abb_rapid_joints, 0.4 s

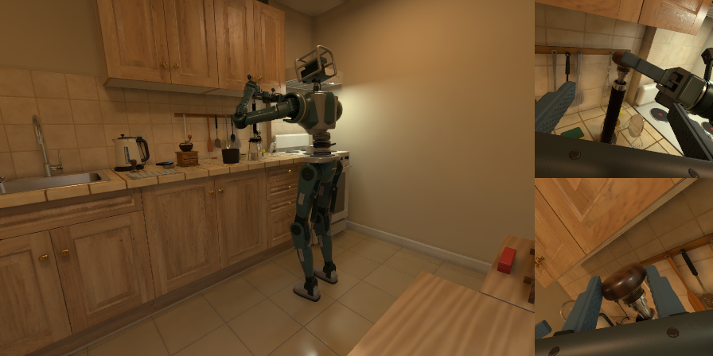R joints 100 31 -82 103 8 -42 -74, 598 9 1424, 85 50 17, 53 -77 -36, 49. L joints 70 45 -29 119 69 -58 -159, 502 114 1421, 72 -69 -9, -70 -72 0, 104. Torso joints 503. Base. Camera -860 1370 1152, 69 -70 -20, -72 -70 -3
T_ROB_R: MoveAbsJ [99.6,31.1,-81.6,103.2,8.3,-42.3,-73.9], vmax, fine, tool0;
T_ROB_R: g_MoveTo 48.5;
T_ROB_L: MoveAbsJ [69.6,44.7,-28.5,118.9,68.6,-57.8,-158.9], vmax, fine, tool0;
T_ROB_L: g_MoveTo 104.2;
Set_torso [503.1];
Set_base [0.0,0.0,0.0];

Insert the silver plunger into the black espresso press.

T_ROB_R: MoveAbsJ [98.0,31.0,-81.3,104.2,6.5,-43.3,-72.9], vmax, fine, tool0;
T_ROB_R: g_MoveTo 38.9;
T_ROB_L: MoveAbsJ [69.6,44.7,-28.5,119.0,68.6,-57.8,-158.9], vmax, fine, tool0;
Set_base [0.0,0.1,0.0];
